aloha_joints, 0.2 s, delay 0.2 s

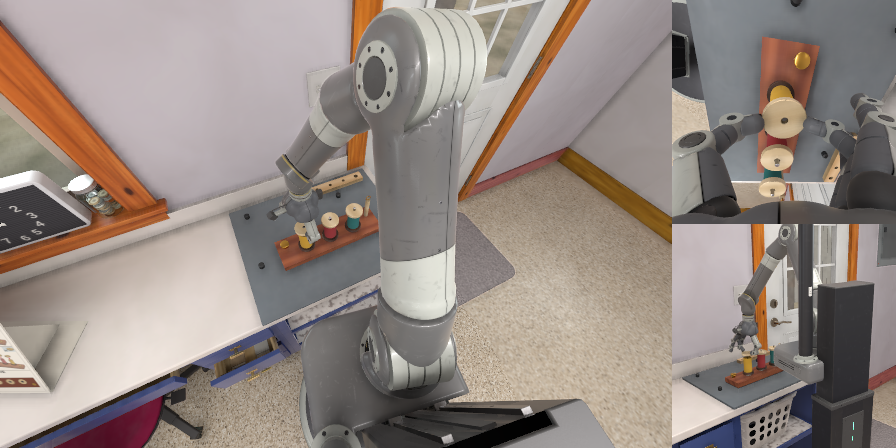R joints 7 24 24 124 -26 35 5, 498 117 947, 6 4 -100, 96 27 7, 49, tips 0 -37 160, 30 95 176, 0 35 162, -30 95 176. Torso joints 803. Base. Head -15 56. Camera 9 138 1661, 55 -14 -82, -25 -97 0
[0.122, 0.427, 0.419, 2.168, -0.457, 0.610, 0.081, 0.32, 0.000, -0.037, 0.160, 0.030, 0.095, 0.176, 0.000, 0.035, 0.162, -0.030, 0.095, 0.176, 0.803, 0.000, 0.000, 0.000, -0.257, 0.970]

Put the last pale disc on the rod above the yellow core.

[0.109, 0.450, 0.402, 2.173, -0.467, 0.577, 0.105, 0.22, 0.000, -0.032, 0.159, 0.030, 0.096, 0.176, 0.000, 0.026, 0.159, -0.030, 0.096, 0.176, 0.803, 0.000, 0.000, 0.000, -0.255, 0.970]
